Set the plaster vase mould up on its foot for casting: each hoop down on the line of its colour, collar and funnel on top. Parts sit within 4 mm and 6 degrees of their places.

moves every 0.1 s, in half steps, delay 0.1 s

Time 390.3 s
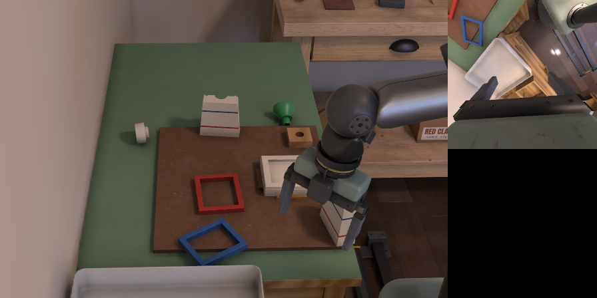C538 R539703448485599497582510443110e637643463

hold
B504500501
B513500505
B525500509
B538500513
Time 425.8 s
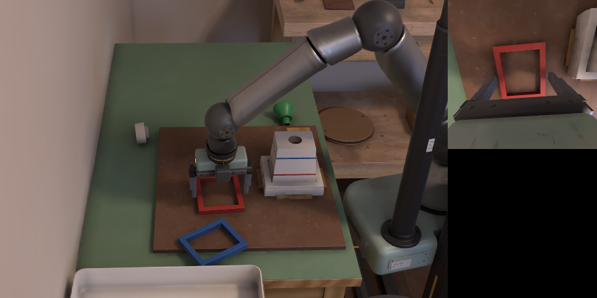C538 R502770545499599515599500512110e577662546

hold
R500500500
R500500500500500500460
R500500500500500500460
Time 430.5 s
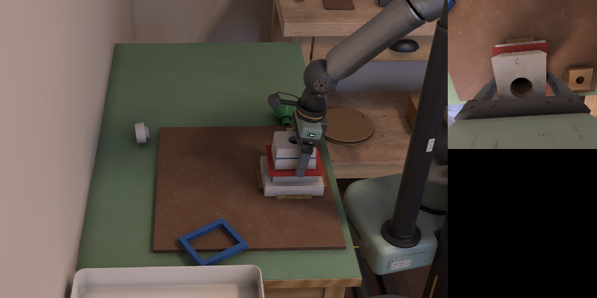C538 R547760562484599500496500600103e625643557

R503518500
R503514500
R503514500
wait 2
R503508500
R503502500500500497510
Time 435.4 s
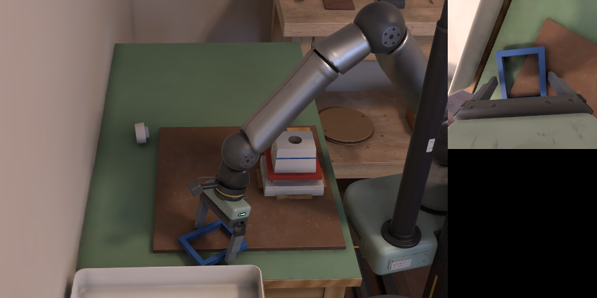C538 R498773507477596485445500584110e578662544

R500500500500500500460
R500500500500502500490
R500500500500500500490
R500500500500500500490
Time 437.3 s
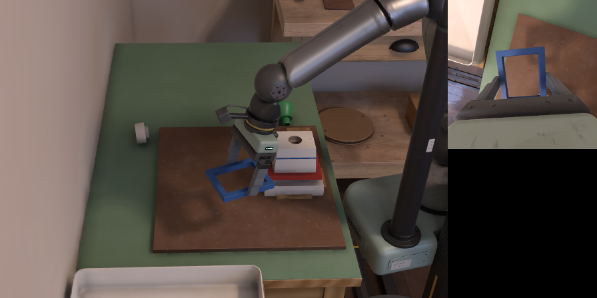C538 R512741523475596489459500591096e609646552

R573474583500524500500
R571478579501522498500
R568482577501522498500
R564490572501522498500
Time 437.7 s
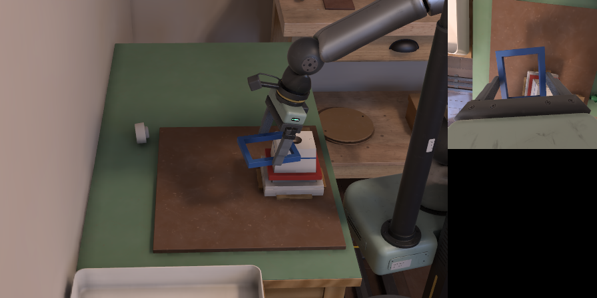C538 R530735544473596494479500598096e629643555

R559498569501520498500
R549514556501516498500
R536526542500512500500
R520530524500506500500
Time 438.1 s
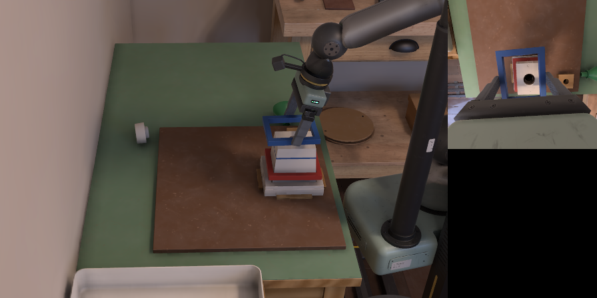C538 R543735559473596498493500600096e642643556

R509528509
R502518501
hold
hold
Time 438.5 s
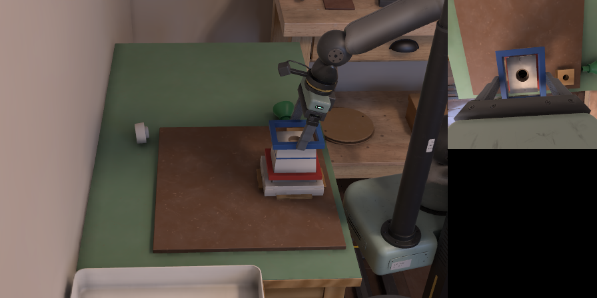C538 R546740562473596499496500600096e642643556

hold
hold
R500512500500502500500
R502528501
R502538501
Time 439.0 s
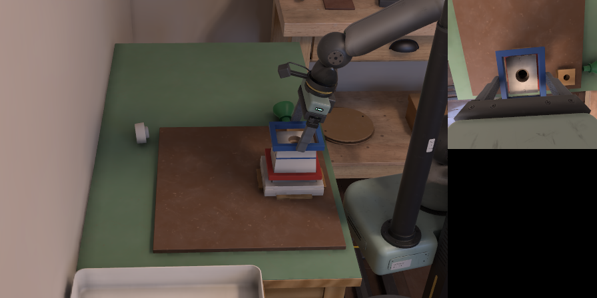C538 R546741562473596499497500600096e642643556

R500538500
R500534500
R503524500
R503518500
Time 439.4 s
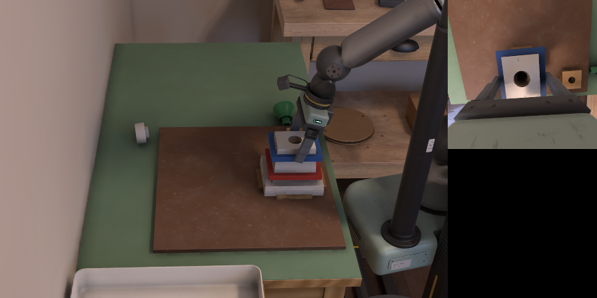C538 R546750562472596499497500600096e637643556

R504516501
R504514501
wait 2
R504508501
R504502501500500497514
hold
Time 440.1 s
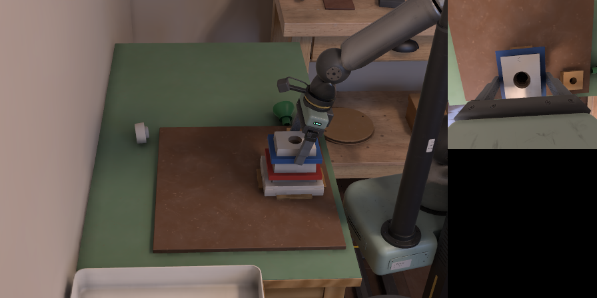C538 R546751562472596499497500600096e636643556

hold
hold
R500498500
hold
hold
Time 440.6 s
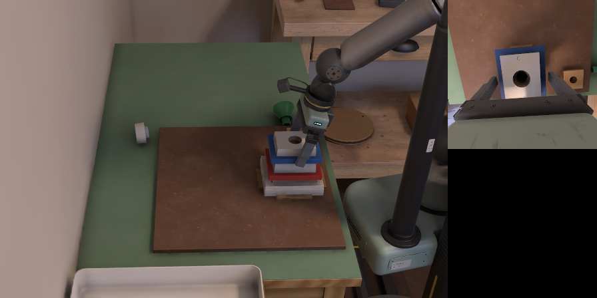C538 R546751562473596499497500600110e636643556

hold
R500482500
R496460502
R481440509
R463430518502498501494
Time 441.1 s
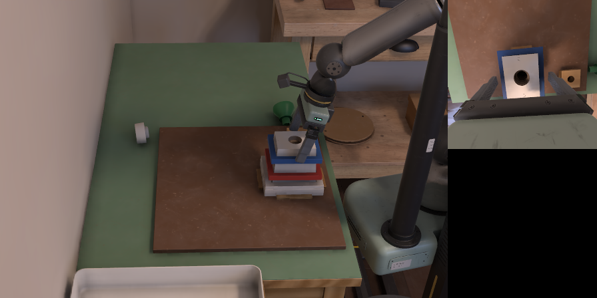C538 R546746562473596499497500600110e639643556

R434442532504496505500
R410466544505494506491
R396492551505494506500
R394510553507494507496
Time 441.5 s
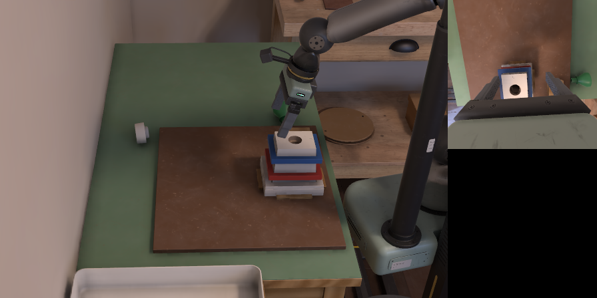C538 R532734569471596500494498600099e632643557

R394522553507494507500
R394526553507492507495e398520514
R394528553506492509500
R394528550506494509496
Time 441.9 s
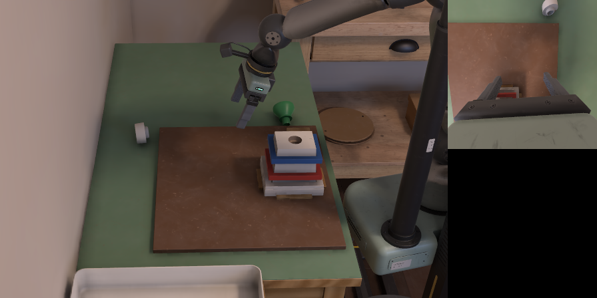C538 R509738580466594503489493599090e609646560

R394528553506494509500
R397528550506492509496
R401528548506494509500
R405530545504494508497
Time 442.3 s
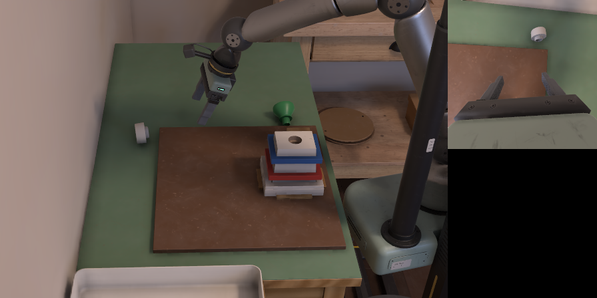C538 R485744591461592505484488598082e589654565

R412534538505494506500
R419538536505496506500
R432540528503496507500
R445542523
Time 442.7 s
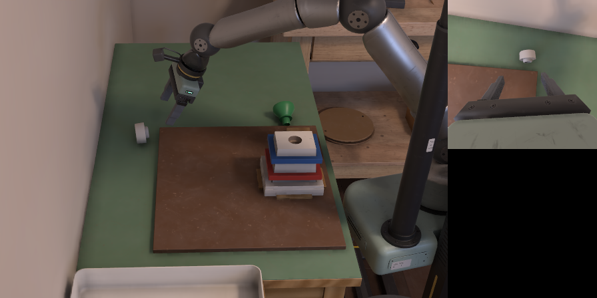C538 R466751600457590506480484597079e572666571

R462536512500498503500
R476528503
R490514503
R497506500
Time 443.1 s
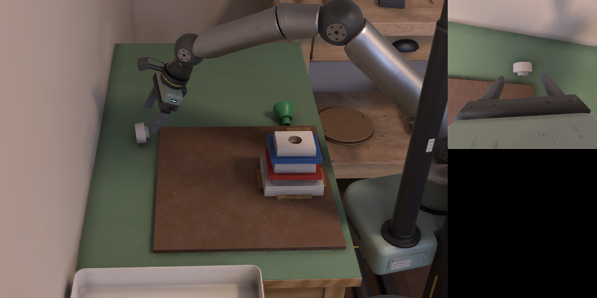C538 R457759603455589506479483596079e564675575

hold
hold
hold
R493516503500502503500
R485534504
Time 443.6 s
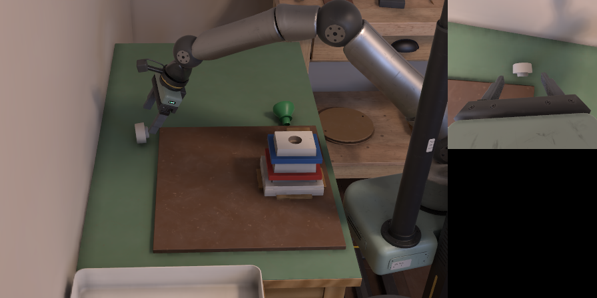C538 R456760603455589506479483596079e564675575

R479546502499502502500
R476546503
R480538503
R486530502
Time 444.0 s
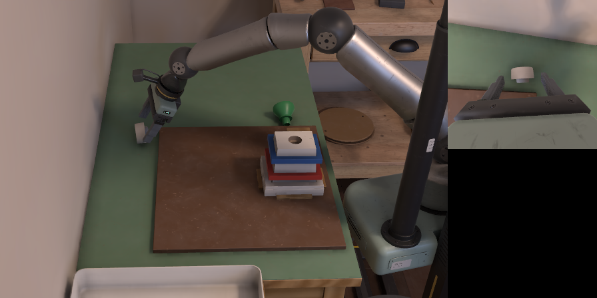C538 R452768604453588506481483597079e559681576

R492516501
hold
hold
R500498500500500500460
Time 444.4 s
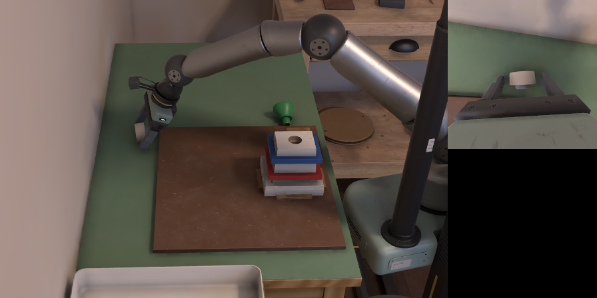C538 R450773604453588506481483597079e557685577

R500500500500500500460
R500500500500500500460
R500500500500500500490
R500500500500500500490
R500500500500500500490
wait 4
R504484498500504500500
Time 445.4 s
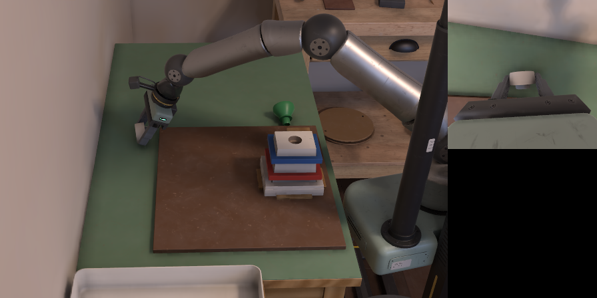C538 R450772604453588506481483597052e557684577

R510468492499512502500
R521464483497528500500e512468448
R532472476497544498500
R540478472495552497500
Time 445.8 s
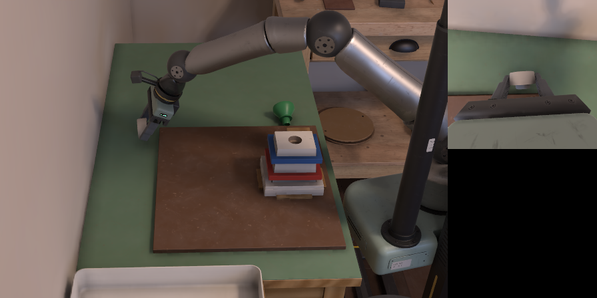C538 R453767603454588510492484598052e559680571

R544484472494556498500
R542492471494556501500
R543496469496556499500
R543498469496556499500
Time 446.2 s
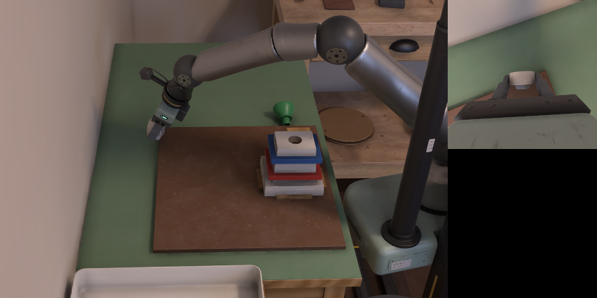C538 R462764596461589524532488594052e562675554

R543498469494556501500
R543500469494554501500
R545502468496554502500
R543502467495556504500
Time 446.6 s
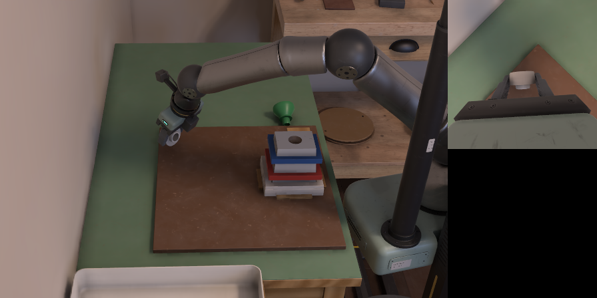C538 R472763590473590534568492573052e564674539

R545502468495556504500
R545504468496556502500
R543506467498554503500e510502472
R538506470498548503500e511490495
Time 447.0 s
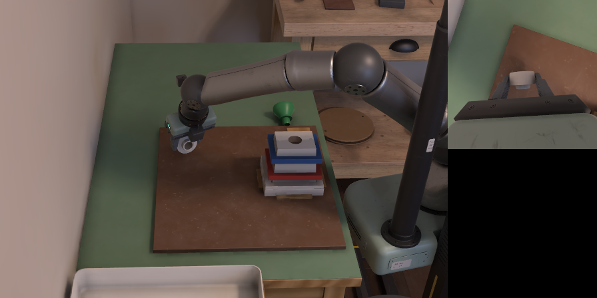C538 R481764582487591540592497538052e567676528

R533506477497542505500e509488504
R523510484498530503500e505494503
R515512489500518500500e499500502
R506508495500508500500
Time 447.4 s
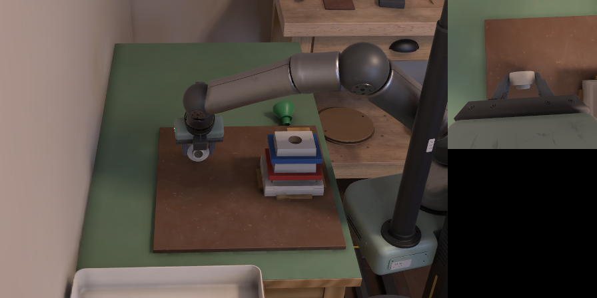C538 R489765577497591541600500508052e569674527

hold
hold
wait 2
R498506499
R498514499499500502500
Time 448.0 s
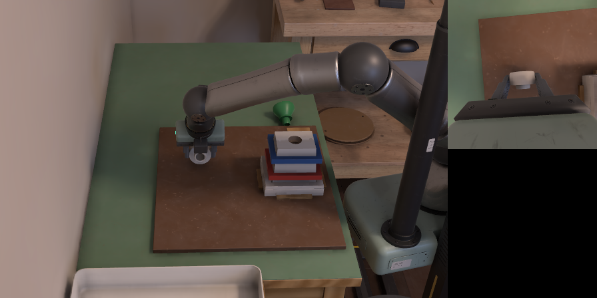C538 R490767577498591541600500505052e568674527

R498516499
R500514500
hold
hold
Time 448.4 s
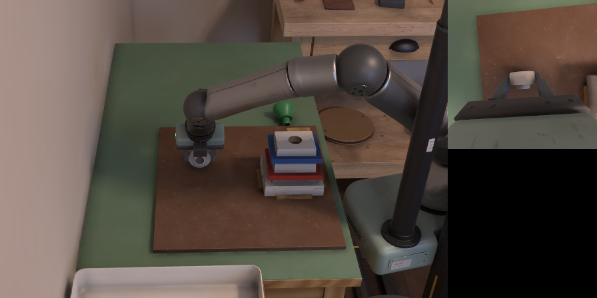C538 R489769576498591540600501505052e568675527

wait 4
R502502501500502500526
hold
R500500500500500500500
hold
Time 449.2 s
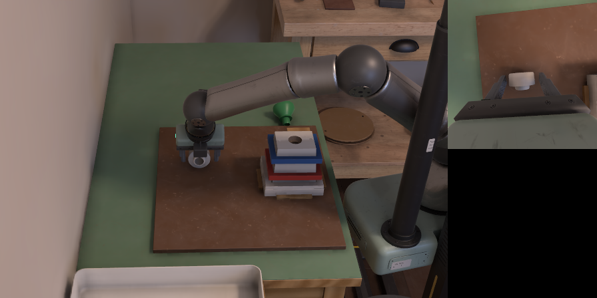C538 R489769576498591541600501504070e568676527

R500500500
hold
R500500500
hold
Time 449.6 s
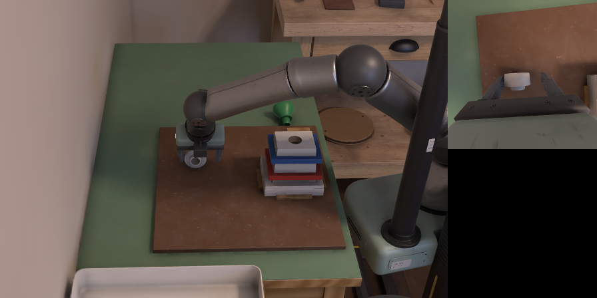C538 R489769576498591541600501504078e568675527

hold
hold
hold
hold
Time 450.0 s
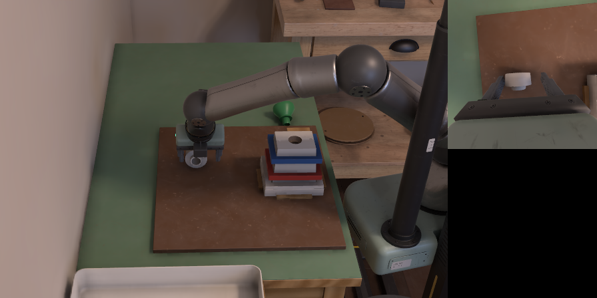C538 R489769576498591541600501504078e568675527

R500484493e508488510
R501466488494500501500e516474523
R501456491480500503500e521464544
R500458500467500506500
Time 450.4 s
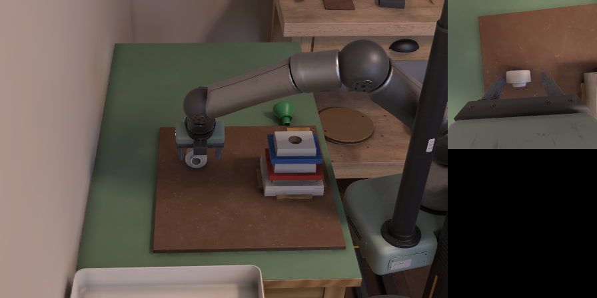C538 R489766575497592539600501504078e569673529

R502466511451500507500
R502474518440500509500
R500482524439498511500
R500486524440496512500
